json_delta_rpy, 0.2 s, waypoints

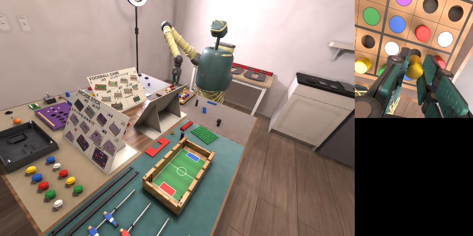R 603 -51 97, 0 1 -100, 26 -97 -1, 22. Base. Camera 1702 946 667, -64 -52 -56, -69 71 13

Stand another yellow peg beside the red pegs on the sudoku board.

{"arm": {"position": {"x": 1.8, "y": -0.8, "z": -23.1}, "rotation": {"roll": 0.0, "pitch": -0.2, "yaw": -0.2}, "grip": 0.15}}
